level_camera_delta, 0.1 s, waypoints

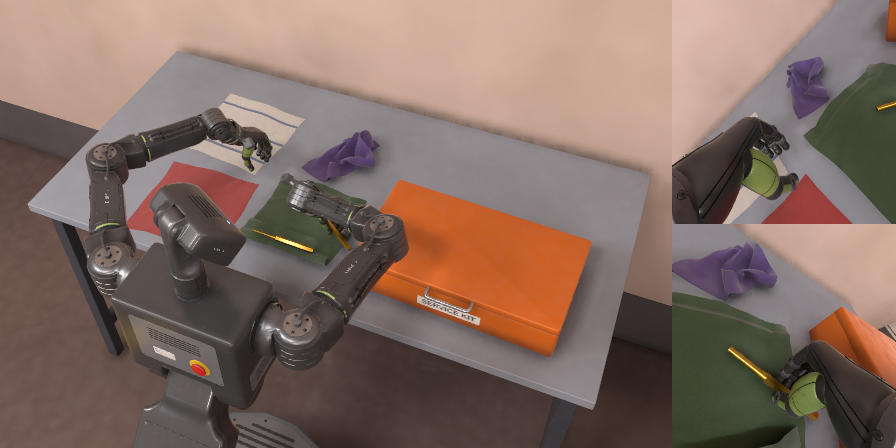R -37 1546 1393, 0 100 1, 81 0 59, 10, tips 15 30 125, 20 56 126, 4 55 126, -12 54 121, -27 51 109. L -249 1472 1575, 4 100 -3, -66 0 -75, 36, tips 14 -21 124, 21 -72 126, 4 -73 125, -12 -74 121, -27 -75 110. Base. Camera 1562, -2 74 67, 100 2 0

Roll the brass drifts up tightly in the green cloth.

R500480500500500500490t502524491i500487495m500493497r499499500l500500500 L500499499500500500501t500500500i500500500m500500500r500500500l500500500 B500500500
